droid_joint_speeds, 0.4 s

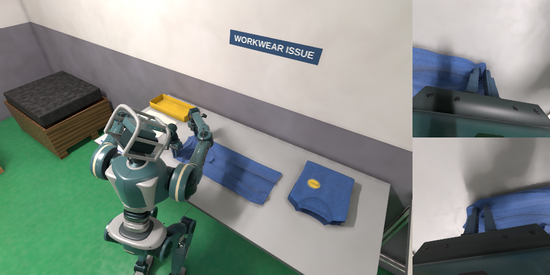R joints 93 2 -100 38 -85 85 -126, 624 -68 816, 6 -5 -100, -30 -95 4, 12. L joints 97 18 -99 103 -84 79 67, 397 2 816, -1 -5 -100, 29 96 -5, 13. Torso joints 256. Base. Camera -584 -529 1923, 72 23 -66, 31 -95 0

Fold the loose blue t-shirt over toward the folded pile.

[0.01, 0.06, 0.00, 0.10, 0.00, -0.02, 0.04, 0.95, 0.00, -0.03, 0.00, -0.02, 0.00, 0.01, 0.01, 0.95, 0.000, 0.000, 0.000, 0.000]
